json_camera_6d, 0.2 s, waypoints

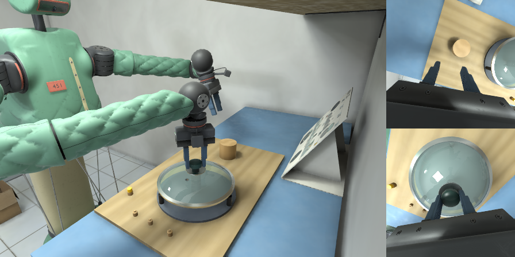R 7 107 713, 2 92 39, 98 -10 16, 40. L 98 -76 962, 30 92 23, -47 36 -81, 50. Base. Camera 1325, -3 -92 -39
{"right": {"position": [0.007, 0.107, 0.713], "rotation": [-0.187, -0.382, 0.905, 0.982, -0.095, 0.162], "gripper": 0.040}, "left": {"position": [0.098, -0.076, 0.962], "rotation": [0.831, -0.136, -0.540, -0.468, 0.356, -0.809], "gripper": 0.050}, "base": [0.000, 0.000, 0.000]}

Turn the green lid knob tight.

{"right": {"position": [0.008, 0.108, 0.713], "rotation": [0.642, -0.316, 0.699, 0.767, 0.236, -0.597], "gripper": 0.031}, "left": {"position": [0.097, -0.077, 0.962], "rotation": [0.831, -0.136, -0.540, -0.468, 0.357, -0.809], "gripper": 0.050}, "base": [0.000, 0.000, -0.001]}
